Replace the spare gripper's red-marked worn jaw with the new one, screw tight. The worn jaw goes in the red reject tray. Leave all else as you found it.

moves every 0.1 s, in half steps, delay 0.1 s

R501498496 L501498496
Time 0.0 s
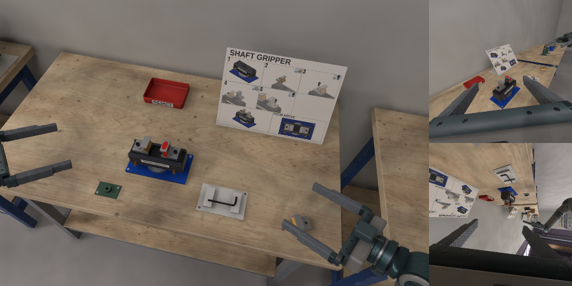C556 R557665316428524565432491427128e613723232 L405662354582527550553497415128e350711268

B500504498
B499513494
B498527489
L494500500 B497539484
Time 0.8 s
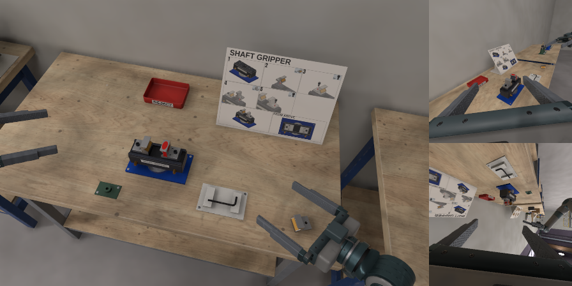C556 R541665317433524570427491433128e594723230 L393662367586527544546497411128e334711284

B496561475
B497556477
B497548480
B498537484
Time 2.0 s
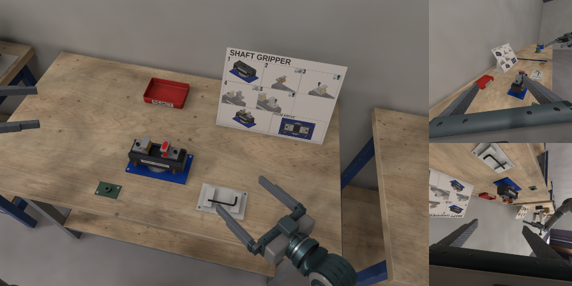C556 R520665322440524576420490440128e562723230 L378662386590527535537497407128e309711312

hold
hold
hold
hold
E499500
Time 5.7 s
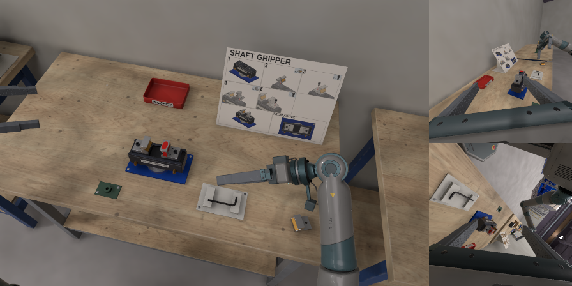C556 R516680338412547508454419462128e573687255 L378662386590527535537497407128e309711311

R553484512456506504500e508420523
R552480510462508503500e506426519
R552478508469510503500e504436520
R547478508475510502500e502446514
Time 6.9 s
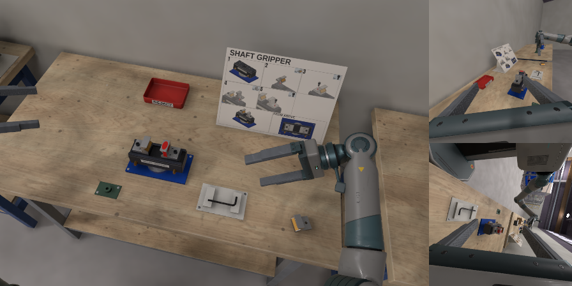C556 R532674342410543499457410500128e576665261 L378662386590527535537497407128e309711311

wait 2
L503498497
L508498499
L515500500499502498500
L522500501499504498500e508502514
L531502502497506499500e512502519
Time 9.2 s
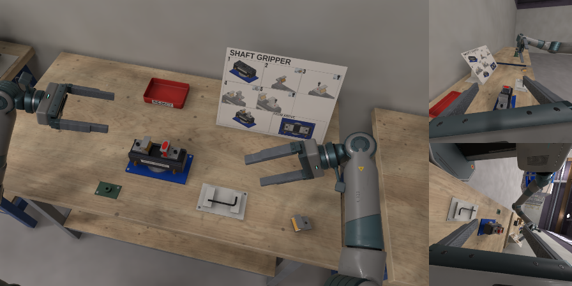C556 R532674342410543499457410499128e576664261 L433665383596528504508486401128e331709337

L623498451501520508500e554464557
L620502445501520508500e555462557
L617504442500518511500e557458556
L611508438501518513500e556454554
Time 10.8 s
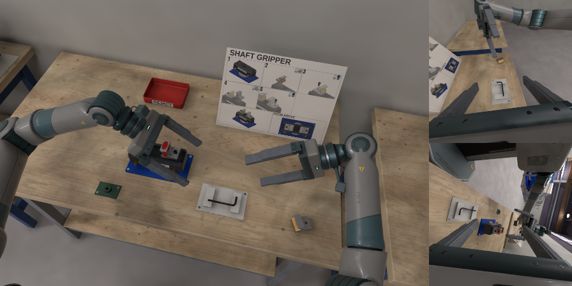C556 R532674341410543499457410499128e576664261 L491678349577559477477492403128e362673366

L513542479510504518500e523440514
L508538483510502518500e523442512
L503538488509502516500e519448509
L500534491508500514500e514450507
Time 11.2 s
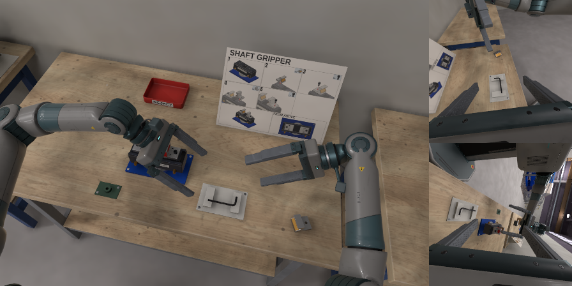C556 R532674341410543499457410499128e576665261 L494685345571568479476495403128e366663368

L498532495508500514500e518454505
L495528498507500512500e511458504
L493526499506500513500e511460504
L492522501505500511500e512466501
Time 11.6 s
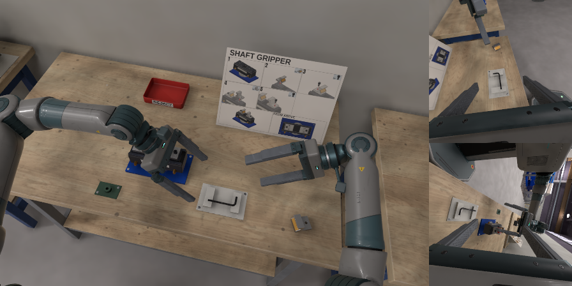C556 R532674341410543499457410499128e576665261 L494691344565574482476498403128e368655369

L494518501506498508500e512472501
L494516501505498507500e507482501
L494510501e504486500
L496506500502500504500e503492501
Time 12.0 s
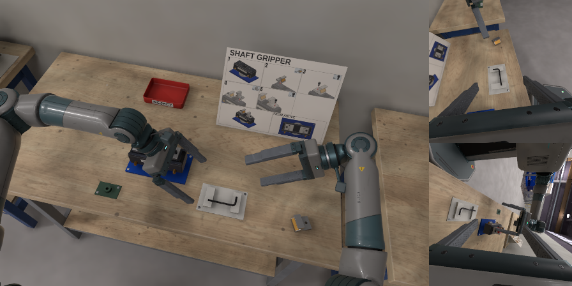C556 R532674341410543499457410499128e576664261 L493695344561578485477499403128e369650369

Le503496501
L497500499
hold
hold
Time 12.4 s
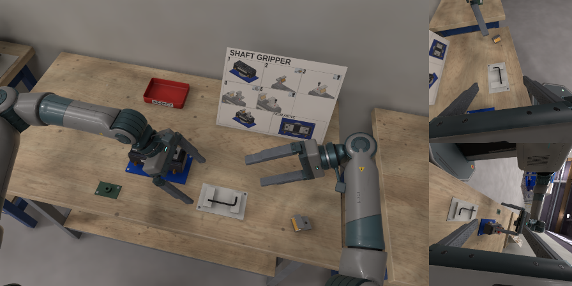C556 R532674341410543499457410499128e576664261 L493696345560579485477500403128e369648369

hold
hold
L498496496
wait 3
R498496496500500500460 L508534494502500499460
R498496495500500500460 L518570492502500499460
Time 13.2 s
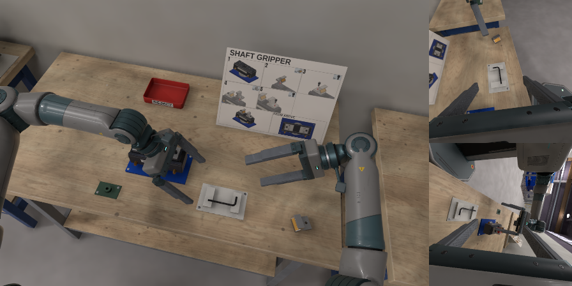C556 R532674341410543499457410499128e576664261 L493695345560579485477500403128e369648369

R498496495500500500460 L525592491500500500460
R498496496500500500460 L527590492500500500460
R498498496500500500460 L527570492500500500460e534538503
R498498496500500500485 L525550491502500499487
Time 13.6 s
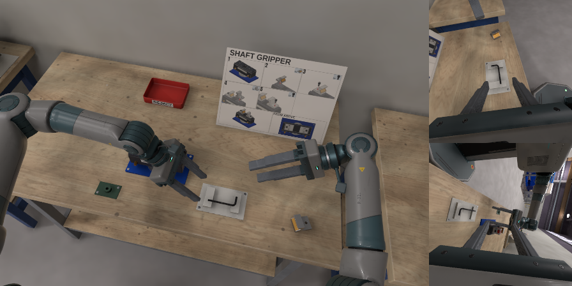C556 R532674341410543499457410499050e576664260 L496708344560579485477500403053e372655370

R498498496 L518530492
L513516494
hold
hold
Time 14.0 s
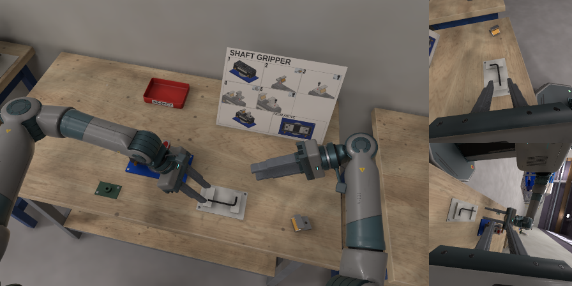C556 R532674341410543499457410499035e576665260 L500715343560579486476501403040e376659370

hold
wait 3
R497496497
R496496495
hold
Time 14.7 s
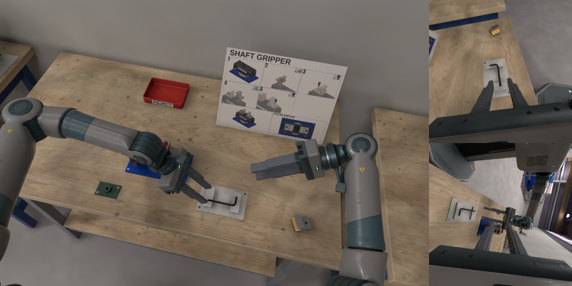C556 R532674341410543498457410499035e576665260 L500715343560579486476501403040e377659370

hold
hold
hold
L519522498500498500500
L538546497
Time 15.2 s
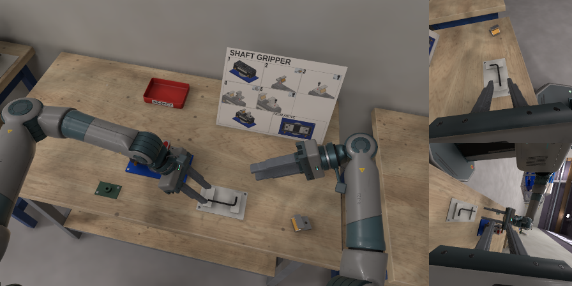C556 R532674341410543499457410499035e576665260 L500715343560579486477501403040e377659370

R499498498 L551564493498498501500
L551564491500498500500
L541552493
L527536492
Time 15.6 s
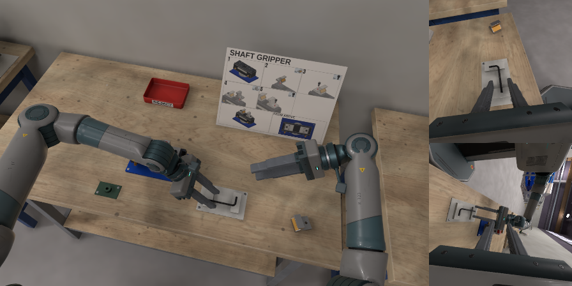C556 R532674341410543499457410500035e576665260 L508725342560579486478500403040e384665370

L515520494
hold
hold
hold
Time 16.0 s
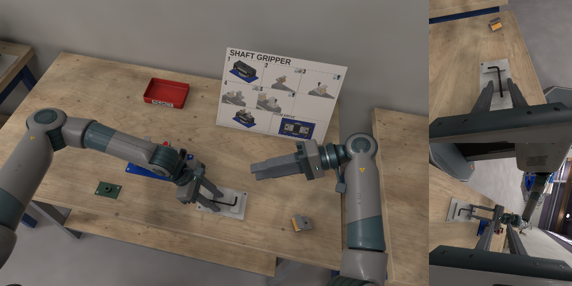C556 R532674341410543499457410499035e576665260 L511729341560579487478500402040e388668369

L499498498
L499498498500500500460
hold
hold
hold
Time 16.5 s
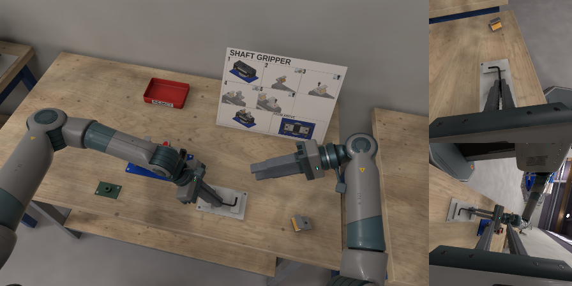C556 R532674341410543499457410499035e576665260 L511729341560579487478500402006e388668369

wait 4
L499484498
L499468498e499480503
L497448499499498498500e497470503
L497432499499496494500e485468505
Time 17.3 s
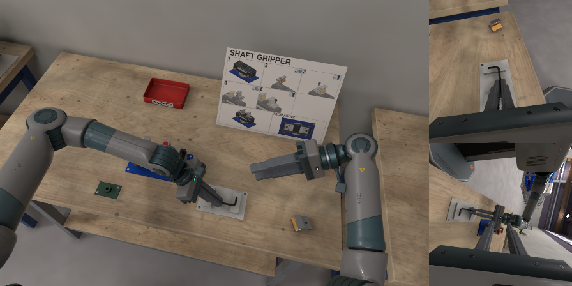C556 R532674341410543498457410499035e576665260 L511727341560579487478500402006e388667369

L495414498499492483500e469474503
L492396497497486473500
L488390497497482464500
L486390497496480460500
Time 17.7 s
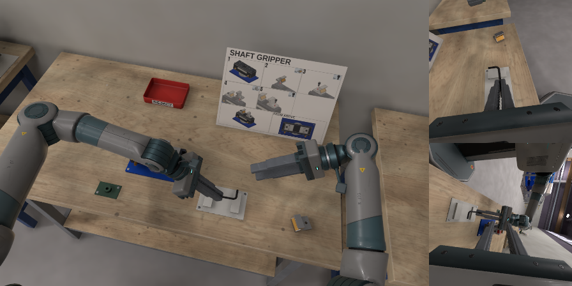C556 R532674341410543499457410499035e576665260 L511715341566574489482501402006e384662370

L486392497497478458500
L490394498495478459500
L501402497497482462500e468524492
L513414499497486469500
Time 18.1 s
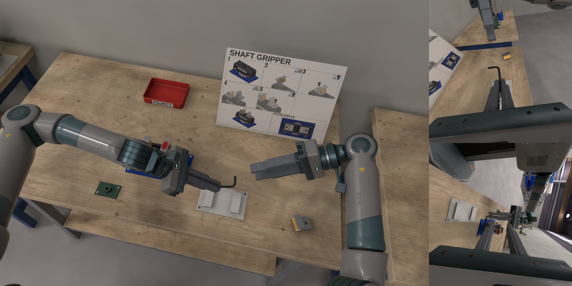C556 R532674341410543499457410499035e576665260 L509697341582557496495501400006e373665369

L522438499
L522462499500494489500
L517480499
L513490499
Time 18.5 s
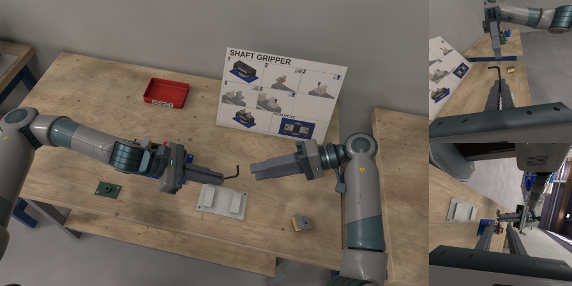C556 R532674341410543499457410499035e576665260 L511686341589546501501500400006e372667369

hold
hold
hold
R476510500
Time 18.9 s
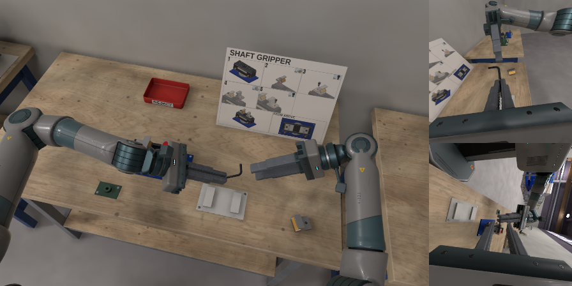C556 R532674341410543498457410499035e576665260 L513685341589545502502500400006e374667369

R451522504502498499500
R435530502
R433530501
R446524497
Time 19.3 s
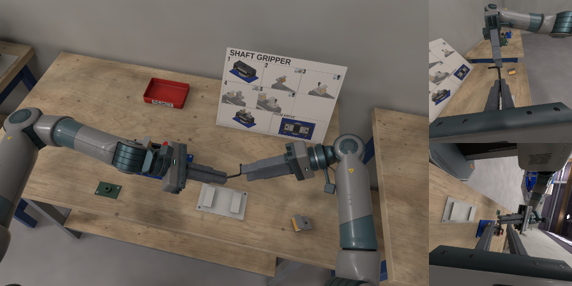C556 R525677342410543498457410499035e576667260 L513685341589545502502500400006e374667369

R462516497
R479508496
hold
hold
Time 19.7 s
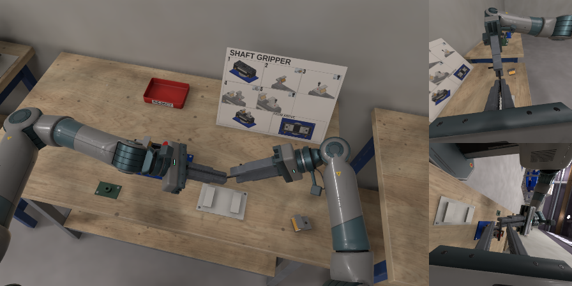C556 R519680342410543498457410498035e575670260 L513685341589545502502500400006e374667369

hold
R499498498500500500465
hold
hold
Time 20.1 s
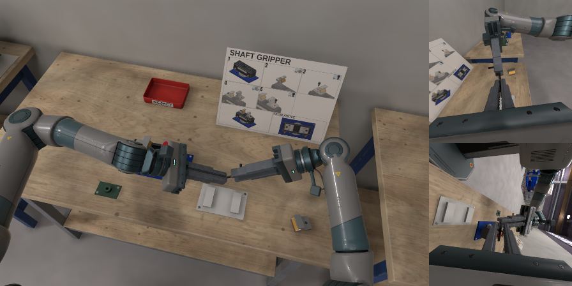C556 R518680342410543498457410499006e575671260 L513685341589545502502500400006e374667369

hold
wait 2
L498498496500500500529
hold
hold
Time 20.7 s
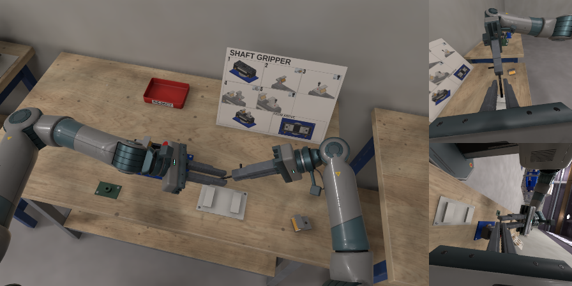C556 R518680342410543498457410499005e575671260 L513685341589545502502500400032e374668369

hold
R504494498497502499500 L493496499
R513488501495504498500 L481490497
R508484509484514489500 L464482498
R490484522470526481500 L447476499501500502500
